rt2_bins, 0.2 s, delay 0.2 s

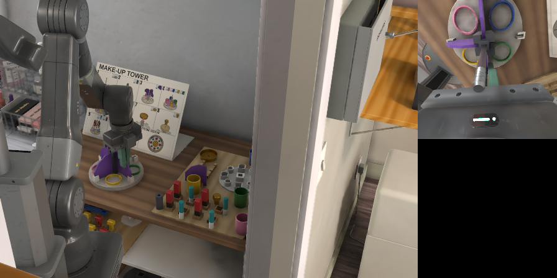R 450 -76 74, 0 0 -100, 76 -65 0, 3. Base. Camera -1002 -455 1126, 84 7 -55, 9 -100 1

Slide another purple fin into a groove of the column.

0 128 128 128 128 128 128 225 128 128 128
